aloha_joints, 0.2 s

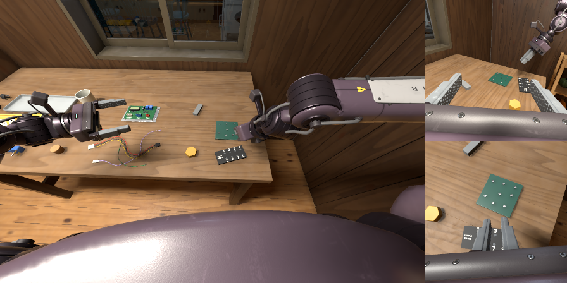R joints 117 57 -113 140 -61 -21 -32, 436 -128 129, 53 21 -82, 36 -93 0, 16. L joints -14 61 26 111 -57 45 -133, 453 250 223, 34 -93 -11, -94 -34 -2, 110. Torso joints 646. Camera 124 -4 544, 55 -4 -84, -7 -100 0
[-0.246, 1.058, 0.460, 1.944, -0.989, 0.786, -2.324, 1.00, 2.050, 0.986, -1.978, 2.436, -1.059, -0.362, -0.560, 0.14, 0.646]

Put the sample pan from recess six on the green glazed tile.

done
